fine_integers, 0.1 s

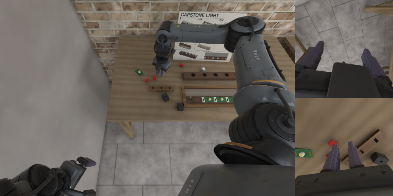R 448 -500 913, -1 0 -100, -100 -4 1, 23. L 340 121 1077, 0 0 -100, 20 -98 0, 94. Base. Head -52 63. Camera 199 -50 1567, 28 -36 -89, -79 -62 0
44824,-50016,91288,22586,-21793,-96,2289,33991,12058,107678,31258,3090,-41,9400,0,0,0,-9058,11001

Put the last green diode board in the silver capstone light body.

49778,-49041,91288,21607,-22751,38,2289,34002,12056,107699,31246,3089,-44,9400,2,15,-1,-9037,11001
